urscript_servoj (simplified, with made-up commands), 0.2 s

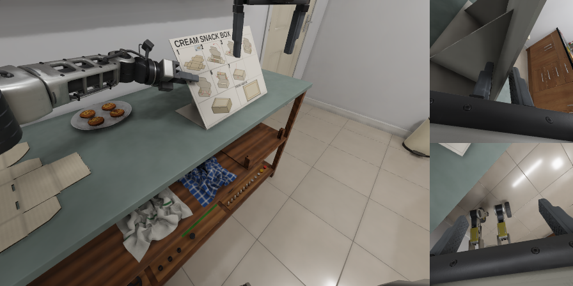R joints 138 29 -123 71 -50 99 -147, 483 -214 278, 0 0 -100, 0 -100 0, 110. L joints 95 6 -108 38 -7 40 -43, 674 -74 153, 33 -87 -35, -72 -48 50, 26. Torso joints 343. Base. Camera 121 -20 363, 72 -17 -67, -23 -97 0
right: servoj([2.4087, 0.5116, -2.1417, 1.2389, -0.8779, 1.7296, -2.5694])
right: rq_move(0)
left: servoj([1.6578, 0.1058, -1.8934, 0.6608, -0.1184, 0.7056, -0.7527])
left: rq_move(195)
set_torso([0.343])
set_base([0.000, 0.000, 0.0000])

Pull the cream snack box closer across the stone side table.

right: servoj([2.4090, 0.5114, -2.1417, 1.2398, -0.8778, 1.7292, -2.5685])
left: servoj([1.6908, 0.1972, -1.8954, 0.7859, -0.1272, 0.6763, -0.7431])
set_base([0.000, 0.000, 0.0001])
